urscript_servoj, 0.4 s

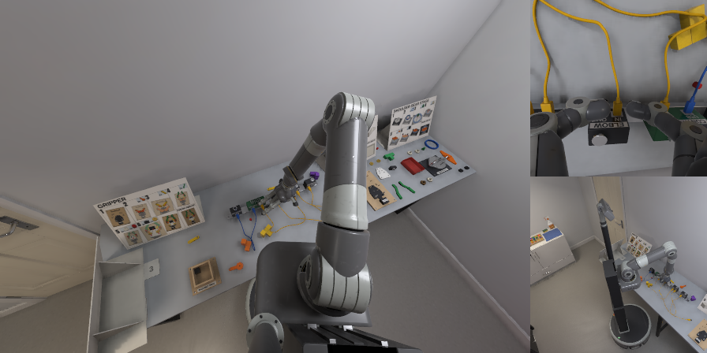R joints 8 59 15 115 -32 12 -91, 477 87 86, -5 14 -99, -45 88 14, 19, tips 0 -22 158, 30 124 157, 0 20 160, -30 122 159. Torso joints 986. Base. Camera 11 159 1043, 56 2 -83, 4 -100 0
servoj([0.1352, 1.0338, 0.2630, 2.0149, -0.5605, 0.2119, -1.5816])
rq_move(224)
set_thumb([0.000, -0.022, 0.158])
set_index([0.030, 0.124, 0.157])
set_middle([0.000, 0.020, 0.160])
set_ring([-0.030, 0.122, 0.159])
set_torso([0.986])
set_base([0.000, 0.000, 0.0000])

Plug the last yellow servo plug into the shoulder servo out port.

servoj([0.1482, 0.9901, 0.2688, 2.0456, -0.5112, 0.2301, -1.6394])
set_thumb([0.000, -0.022, 0.157])
set_middle([0.000, 0.019, 0.161])
set_ring([-0.030, 0.125, 0.156])
set_base([0.000, 0.000, 0.0004])
